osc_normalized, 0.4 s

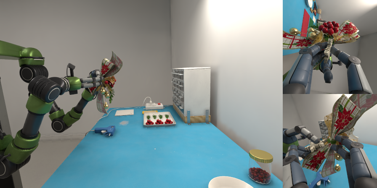R 590 -72 317, 78 63 1, 63 -77 -4, 90, tips 0 -93 135, 12 21 150, -12 6 147. L 578 -29 316, 42 -90 -5, 10 -1 100, 0, tips 0 7 144, 12 -10 146, -12 -11 147. Camera 808 -790 364, -3 99 -17, 100 2 -6

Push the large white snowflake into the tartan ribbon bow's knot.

[0.000, 0.000, 0.000, 0.000, 0.000, 0.000, -0.41, 0.000, 0.000, 0.000, 0.000, 0.000, 0.000, 0.000, 0.000, 0.000, 0.000, 0.000, 0.000, 0.000, 0.000, 0.000, 1.00, 0.000, 0.000, 0.000, 0.000, 0.000, 0.000, 0.000, 0.000, 0.000]
